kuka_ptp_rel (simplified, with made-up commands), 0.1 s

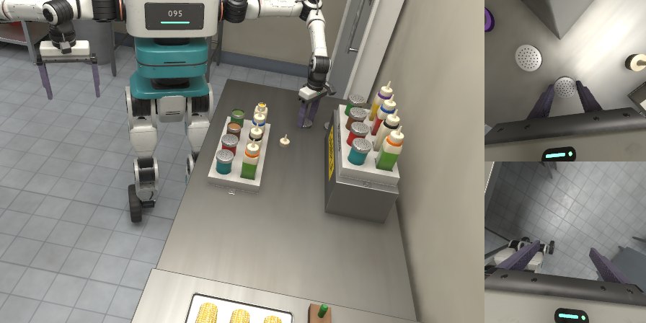R joints 107 76 -88 119 -77 104 -135, 360 -345 1057, 0 0 -100, 0 -100 0, 128. L joints 73 94 -92 107 -94 72 -139, 329 503 854, -1 0 -100, 47 -88 0, 56. Torso joints 387. Base. Camera 1521 -191 1780, -71 26 -66, 26 96 11

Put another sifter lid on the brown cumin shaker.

L: PTP_REL {A1 -0.02, A2 0.13, A3 0.01, A4 0.03, A5 0.08, A6 -0.16, A7 -0.10}
L: GRIP(45.6)
